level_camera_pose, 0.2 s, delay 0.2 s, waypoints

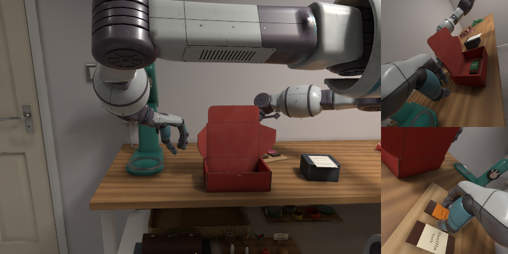R 247 478 1317, 0 100 0, -93 0 -36, 41, tips 22 27 153, 30 88 154, 6 88 154. L -49 355 1042, 24 95 20, -72 31 -62, 15, tips 21 -40 154, 30 -76 154, 6 -76 154. Base. Camera 506, 0 26 97, 100 1 0
R562619579500600500407500464041t500500500i500500500m500500500 L488589511524595520428531438015t500500500i500500500m500500500 B500500500

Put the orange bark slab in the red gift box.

R562618579499600500407499463026t501516497i500490498m500495499 L488589511523595521428531438016t500501499i500499501
